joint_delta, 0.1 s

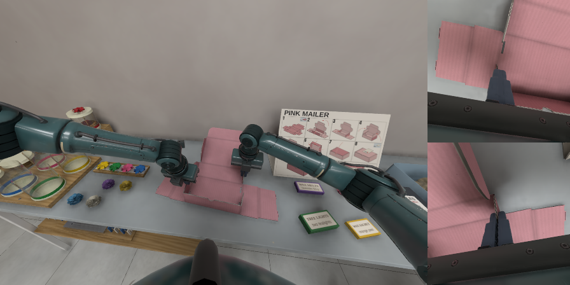R joints 61 31 -67 93 59 -96 71, 502 -146 59, 12 -4 -99, -28 -96 1, 2. L joints 100 29 -119 110 71 -57 72, 461 84 73, 30 -9 -95, -28 -96 0, 0. Torso joints 386. Base. Camera 115 -4 526, 79 -3 -61, -4 -100 0

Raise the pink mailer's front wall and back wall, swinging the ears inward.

R499500498502494502502498 L497499498499499501500501 B500500500
